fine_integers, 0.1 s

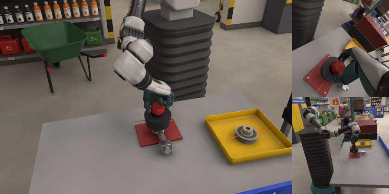R 481 -347 124, 0 1 -100, -6 100 1, 53, tips 15 13 124, 24 80 125, 6 81 125, -10 40 66, -21 39 59. Base. Camera 1110 -629 638, -77 29 -56, 38 93 -3
48147,-34682,12352,938,-31394,-109,5273,1484,1286,12424,2354,8041,12529,582,8077,12508,-1019,4015,6609,-2150,3928,5932,0,0,0

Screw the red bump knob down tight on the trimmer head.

48223,-34694,12354,804,-31371,8,4266,1483,1775,12424,2355,7549,12529,679,7591,12508,-1027,4013,6533,-2092,3859,5863,3,-4,0
